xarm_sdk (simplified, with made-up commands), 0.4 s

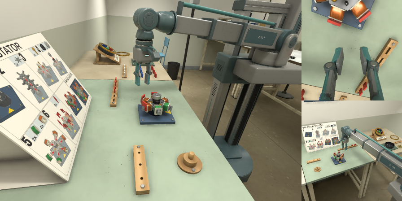R 253 -726 956, 0 1 -100, 38 -93 0, 31. Camera 885 -799 1204, -87 16 -47, 14 99 7
arm.set_servo_cartesian([253.0, -725.5, 956.4, -179.8, -0.3, 22.2])
arm.set_gripper_position(274)

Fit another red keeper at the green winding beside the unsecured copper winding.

arm.set_servo_cartesian([197.3, -801.2, 936.0, -179.7, 0.0, 67.4])
